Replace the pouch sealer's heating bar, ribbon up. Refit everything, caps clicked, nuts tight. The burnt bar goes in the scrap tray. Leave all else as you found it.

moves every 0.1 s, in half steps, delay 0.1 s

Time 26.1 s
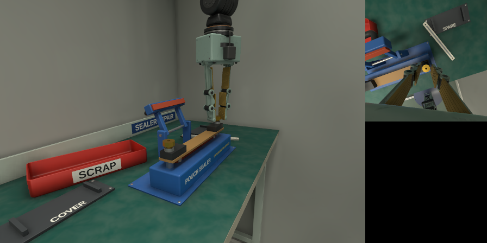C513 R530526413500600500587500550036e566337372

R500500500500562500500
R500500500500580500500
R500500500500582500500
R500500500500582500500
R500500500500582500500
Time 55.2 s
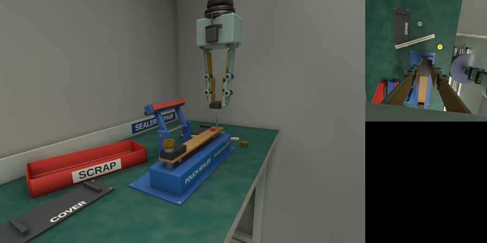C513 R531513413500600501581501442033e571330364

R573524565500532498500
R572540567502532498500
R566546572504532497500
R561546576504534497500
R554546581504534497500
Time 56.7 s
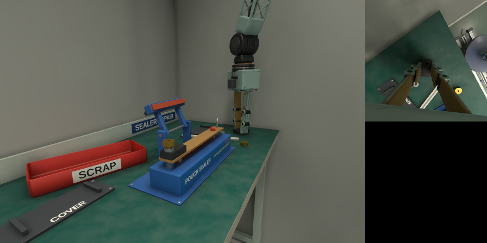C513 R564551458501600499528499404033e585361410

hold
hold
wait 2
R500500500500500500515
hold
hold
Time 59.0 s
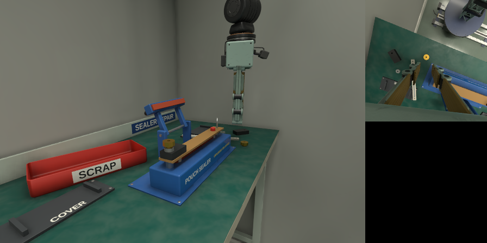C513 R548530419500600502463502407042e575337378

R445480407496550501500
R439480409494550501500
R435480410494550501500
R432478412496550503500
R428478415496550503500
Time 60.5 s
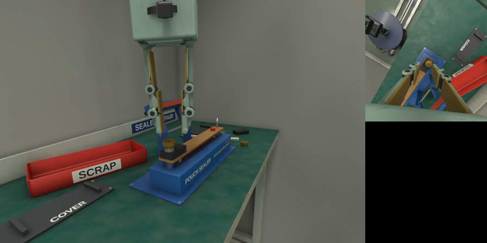C513 R494520355502600501401501514042e544332332

R498528498
hold
R500502500
hold
hold
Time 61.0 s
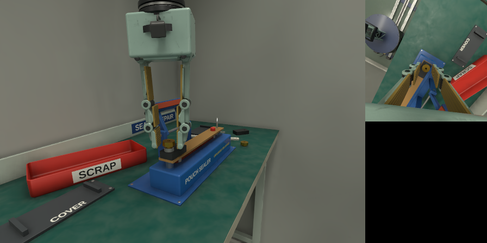C513 R492527354500600500401500517042e539336333

hold
R500500500500500500460
R500500500500500500460
R500500500500500500460
R500500500500500500468
hold
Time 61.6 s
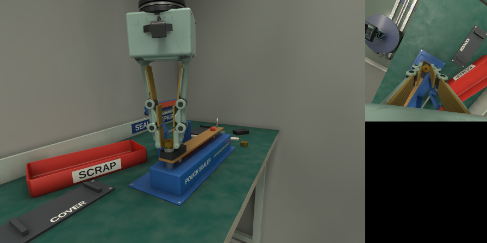C513 R492527354500600500401500517025e540336333

hold
R498500500500494500500
R498500500500466500500
R498500500500434500500
R498500502500418500500
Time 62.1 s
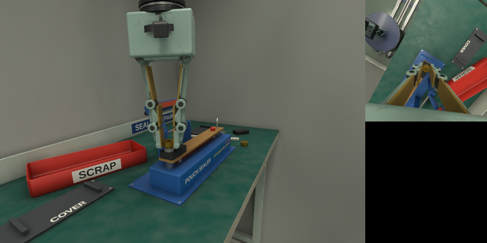C513 R492527354500600500400500507024e540336333

R498500502500416500500
R498500500500416500500
R498500500500416500500
R498500500500416500500
R498500500500416500500
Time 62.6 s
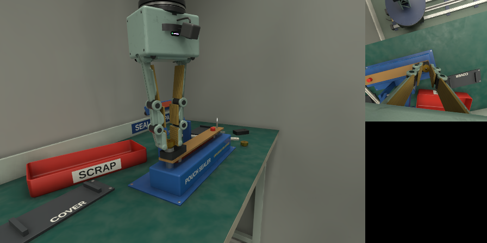C513 R492527354500600500423500436024e539336333

R498500500500416500500
R498500500500416500500
R498500500500416500500
R498500500500416500500
R498500500500416500500
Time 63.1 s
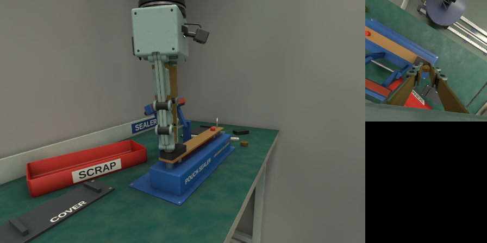C513 R492527354500600500490500401024e539336333

R498500500500416500500
R498500500500416500500
R498500500500416500500
R498500500500416500500
R498500500500416500500
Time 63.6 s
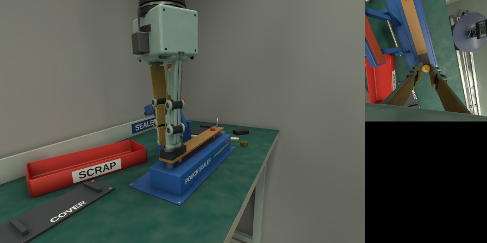C513 R492527354500600500562500422024e540336333

R498500500500416500500
R498500500500416500500
R498500500500416500500
R498500500500416500500
R498500500500416500500
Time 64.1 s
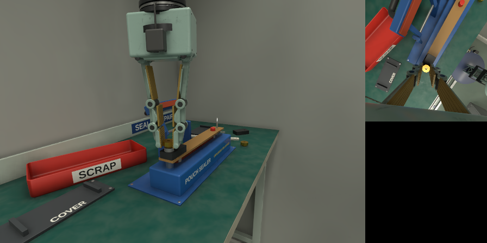C513 R492527354500600500599500487024e540336333

R498500500500416500500
R498500500500416500500
R498500500500416500500
R498500500500416500500
R498500500500432500500
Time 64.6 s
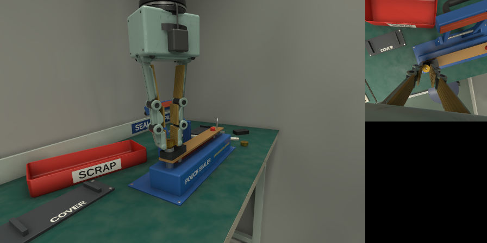C513 R492527354500600500579500561024e540336333

R498500500500464500500
hold
hold
R498500500500500500511
hold
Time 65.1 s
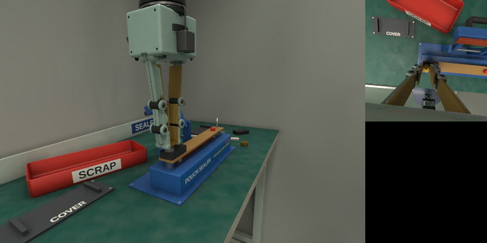C513 R492527354500600500557500582024e540336333

hold
hold
R502500500500504500500
R502500500500532500500
R500500500500562500500
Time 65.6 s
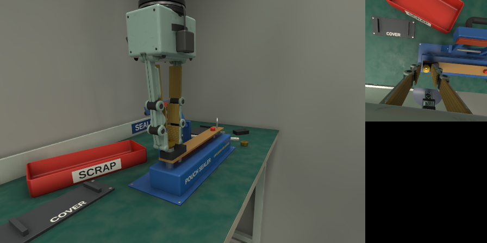C513 R492527354500600500557500582036e540336333

R500500500500578500500
R500502500500582500500
R500500500500582500500
R500500500500582500500
R500500500500582500500
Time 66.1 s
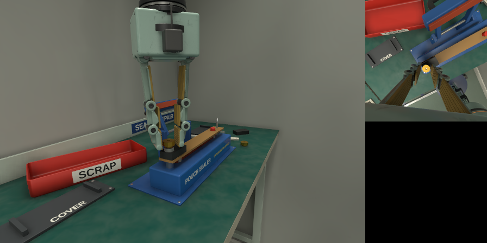C513 R492527354500600500596500528036e540336333

R500500500500582500500
R500500500500582500500
R500500500500582500500
R500500500500582500500
R500500500500580500500
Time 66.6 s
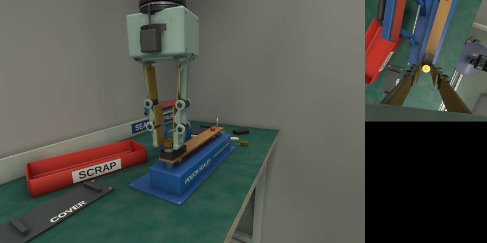C513 R492527354500600500588500453036e540336333

R500500500500580500500
R500500500500580500500
R500500500500582500500
R500500500500582500500
R500500500500582500500
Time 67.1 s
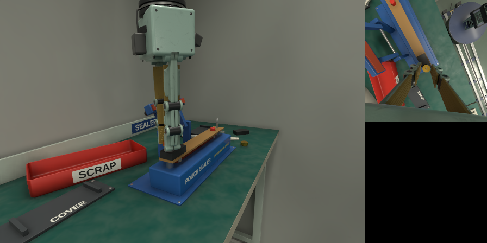C513 R492527354500600500532500405036e540336333

R500500500500582500500
R500500500500580500500
R500500500500580500500
R500500500500582500500
R500500500500582500500
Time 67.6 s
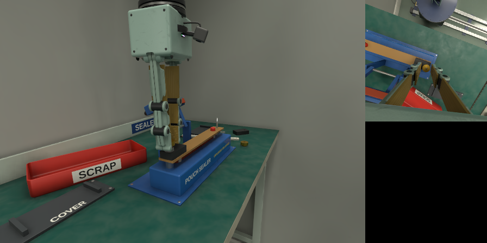C513 R492527354500600500457500409036e539336333

R500500500498582500500
R500500500498582500500
R500500500500580500500
R500500500500580500500
R500500500500582500500
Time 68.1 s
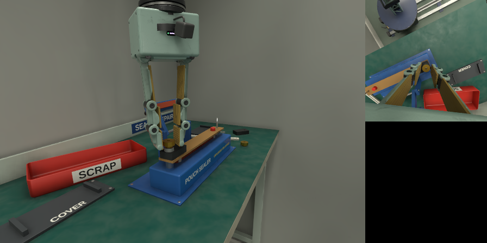C513 R492527354500600500407500464036e540336334

R500500500500582500500
R500500498500580500500
R500500500500580500500
R500500500500582500500
R500500500500582500500
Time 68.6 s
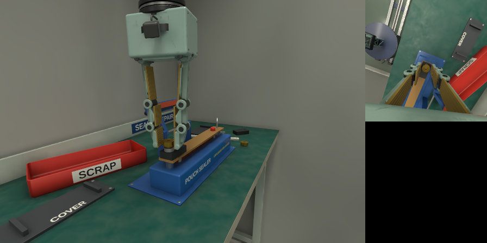C513 R492527354500600500408500538036e540336334

R500500500500582500500
R500500500500582500500
R500500500500580500500
R500500500500578500500
R500500500500552500500
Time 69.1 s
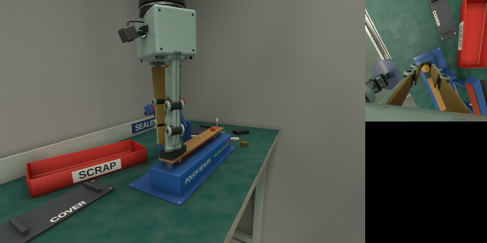C513 R492527354500600500460500592036e540336334

hold
hold
hold
R500500500500500500464
hold
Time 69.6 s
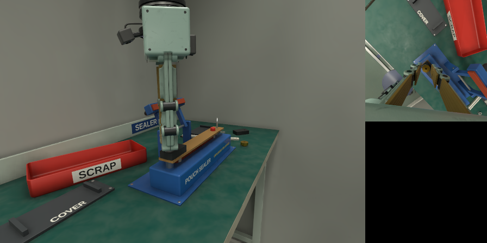C513 R492527354500600500482500598036e540336334

hold
hold
hold
hold
R500500500500484500500
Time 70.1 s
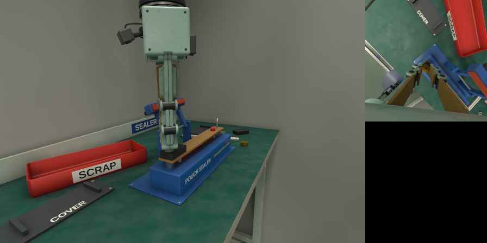C513 R492527354500600500482500598024e540336334

R500500500500450500500
R500500500500426500500
R500500500500418500500
R500500500500416500500
R500500500500416500500
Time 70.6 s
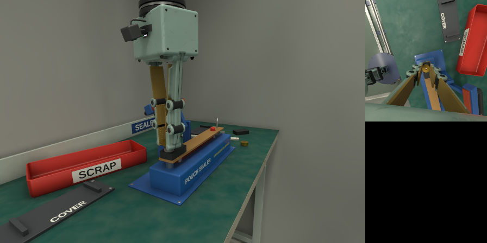C513 R492527354500600500434500575024e540336333

R500500500500416500500
R500500500500416500500
R500500500500418500500
R498500500500418500500
R498500500500416500500
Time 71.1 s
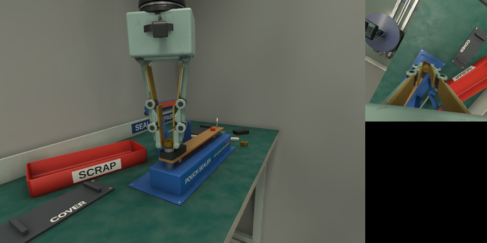C513 R492527354500600500400500506024e540336333

R498500500500416500500
R498500500500416500500
R498500500500416500500
R498500500500416500500
R498500500500416500500
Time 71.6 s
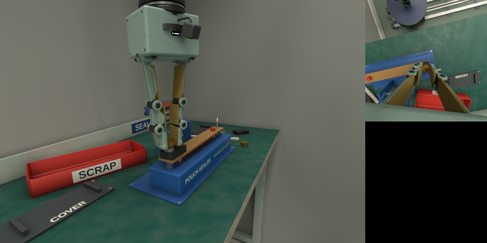C513 R492527354500600500425500434024e540336333

R498500500500418500500
R498500500500418500500
R498500500500416500500
R498500500500416500500
R498500500500416500500
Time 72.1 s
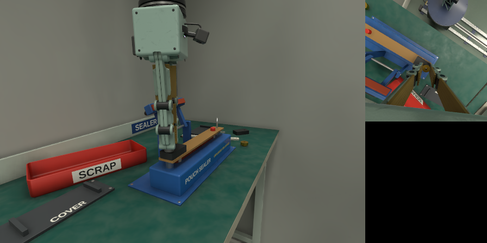C513 R492527354500600500493500400024e540336333

R498500500500416500500
R498500500500416500500
R498500500500418500500
R498500500500418500500
R498500500500416500500
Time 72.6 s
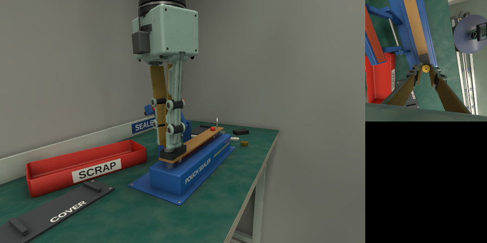C513 R492527354500600500565500424024e540336333

R498500500500416500500
R498500500500416500500
R498500500500416500500
R498500500500416500500
R498500500500416500500
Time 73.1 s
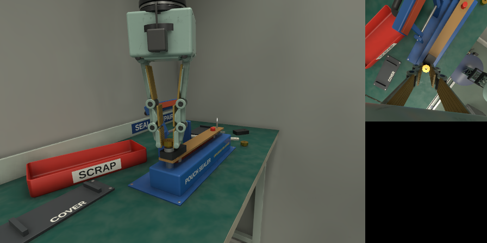C513 R492527354500600500600500492024e540336333

R498500500500418500500
R498500500500420500500
R498500500500420500500
R500500500500420500500
R500500500500426500500
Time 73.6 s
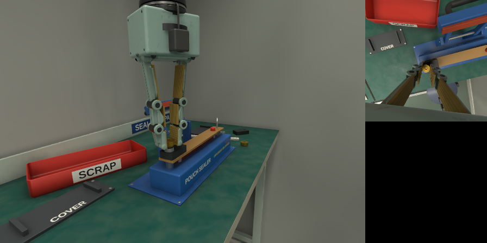C513 R492526354500600500577500563024e540336333

R500500500500454500500
R500500500500484500500
hold
hold
R500500500500500500511
hold
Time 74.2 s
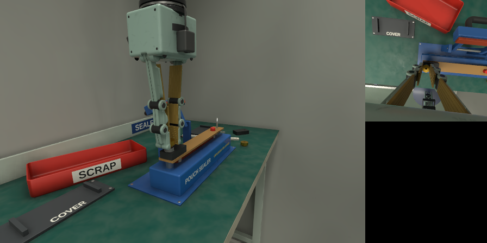C513 R492526354500600500557500582024e540336333

hold
hold
hold
hold
R500500500500518500500
R500500500500550500500
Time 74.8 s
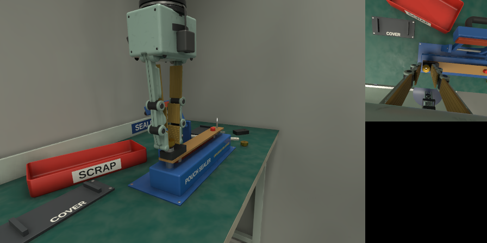C513 R492526354500600500557500582036e540336333

R500500500500574500500
R500500500500582500500
R500500500500582500500
R500500500500582500500
R500500500500582500500
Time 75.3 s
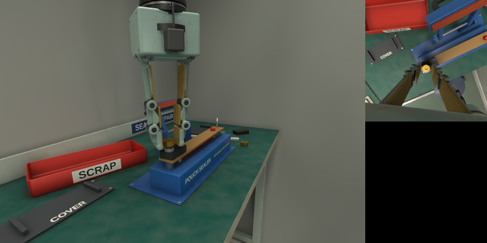C513 R492526354500600500594500533036e540336333

R500500500500582500500
R498500500500580500500
R498500500500580500500
R500500500500582500500
R502500500500582500500
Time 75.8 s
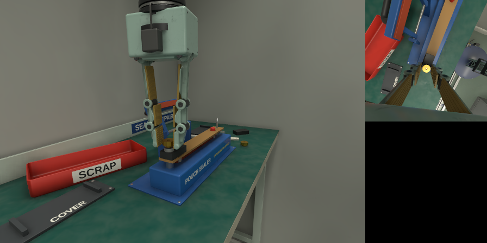C513 R492526354500600500591500459036e540336333

R500500500500582500500
R500500500500582500500
R500500498500582500500
R500500498500580500500
R500500500500580500500
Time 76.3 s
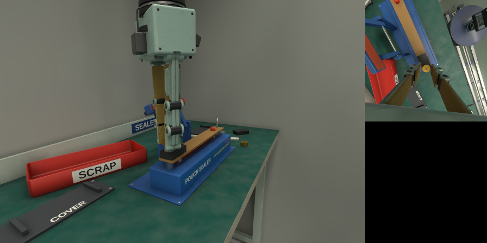C513 R492526354500600500537500407036e540336333

R500500502500582500500
R500500500498582500500
R500500500498582500500
R500500500500582500500
R500500500500580500500
